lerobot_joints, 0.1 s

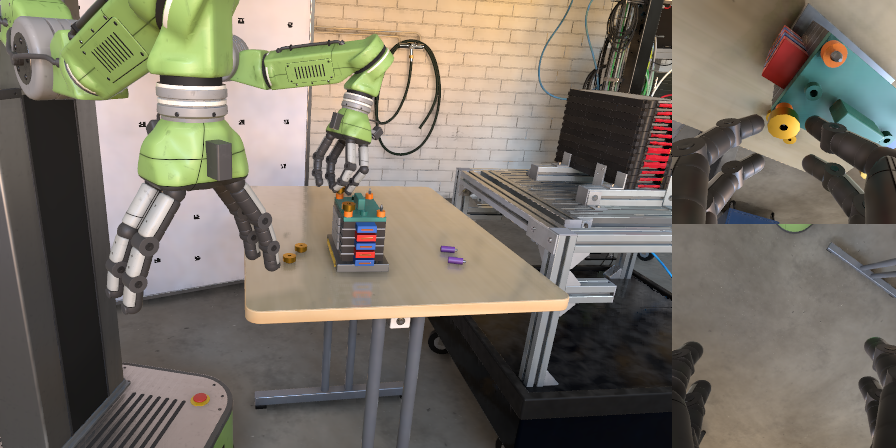R joints 34 -20 75 56 125 142 38, 410 -423 885, 0 0 -100, 61 79 0, 126, tips 18 -74 147, 18 74 147, -18 74 147, -18 -74 147. L joints -3 -16 72 44 68 -141 -160, 454 123 839, -19 -22 -96, 77 -64 0, 32, tips 19 24 147, 18 -24 147, -18 -24 147, -18 24 147. Torso joints 707. Base. Camera 606 -847 1099, -14 93 -33, 98 17 5
{"right_j1.pos": 34.4, "right_j2.pos": -20.5, "right_j3.pos": 74.8, "right_j4.pos": 55.7, "right_j5.pos": 124.6, "right_j6.pos": 141.9, "right_j7.pos": 38.1, "right_grip.pos": 100, "right_thumb_x.pos": 18.4, "right_thumb_y.pos": -73.8, "right_thumb_z.pos": 146.7, "right_index_x.pos": 18.4, "right_index_y.pos": 73.7, "right_index_z.pos": 146.7, "right_middle_x.pos": -18.4, "right_middle_y.pos": 73.7, "right_middle_z.pos": 146.7, "right_ring_x.pos": -18.4, "right_ring_y.pos": -73.7, "right_ring_z.pos": 146.7, "left_j1.pos": -2.6, "left_j2.pos": -16.0, "left_j3.pos": 71.6, "left_j4.pos": 43.9, "left_j5.pos": 68.2, "left_j6.pos": -140.6, "left_j7.pos": -159.6, "left_grip.pos": 26, "left_thumb_x.pos": 18.7, "left_thumb_y.pos": 24.3, "left_thumb_z.pos": 146.9, "left_index_x.pos": 18.4, "left_index_y.pos": -24.1, "left_index_z.pos": 147.0, "left_middle_x.pos": -18.4, "left_middle_y.pos": -24.3, "left_middle_z.pos": 146.7, "left_ring_x.pos": -18.4, "left_ring_y.pos": 24.1, "left_ring_z.pos": 146.7, "t1.pos": 707.1, "forward.pos": 0.0, "left.pos": 0.0, "turn_left.pos": 0.0}

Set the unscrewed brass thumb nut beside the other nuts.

{"right_j1.pos": 34.4, "right_j2.pos": -20.4, "right_j3.pos": 74.7, "right_j4.pos": 55.6, "right_j5.pos": 124.7, "right_j6.pos": 141.9, "right_j7.pos": 38.2, "right_grip.pos": 100, "right_thumb_x.pos": 18.4, "right_thumb_y.pos": -73.8, "right_thumb_z.pos": 146.7, "right_index_x.pos": 18.4, "right_index_y.pos": 73.6, "right_index_z.pos": 146.7, "right_middle_x.pos": -18.4, "right_middle_y.pos": 73.6, "right_middle_z.pos": 146.7, "right_ring_x.pos": -18.4, "right_ring_y.pos": -73.6, "right_ring_z.pos": 146.7, "left_j1.pos": -2.6, "left_j2.pos": -16.0, "left_j3.pos": 71.5, "left_j4.pos": 43.9, "left_j5.pos": 68.2, "left_j6.pos": -140.4, "left_j7.pos": -159.5, "left_grip.pos": 17, "left_thumb_x.pos": 18.7, "left_thumb_y.pos": 18.3, "left_thumb_z.pos": 146.9, "left_index_x.pos": 18.4, "left_index_y.pos": -18.2, "left_index_z.pos": 147.0, "left_middle_x.pos": -18.4, "left_middle_y.pos": -19.2, "left_middle_z.pos": 146.7, "left_ring_x.pos": -18.4, "left_ring_y.pos": 19.0, "left_ring_z.pos": 146.7, "t1.pos": 707.1, "forward.pos": 0.1, "left.pos": 0.1, "turn_left.pos": 0.0}
